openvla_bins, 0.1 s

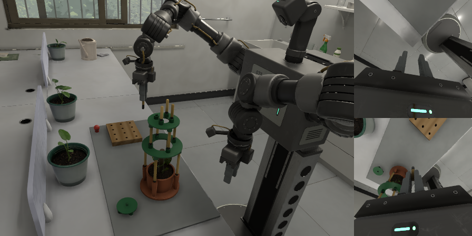R -138 -85 1047, -8 86 50, 28 -46 84, 9. L 164 176 785, -8 87 49, 60 -35 72, 30. Base. Camera 773, 8 -87 -49

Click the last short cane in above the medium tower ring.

135 127 108 128 128 128 0 128 128 128 128 128 128 69 128 128 128
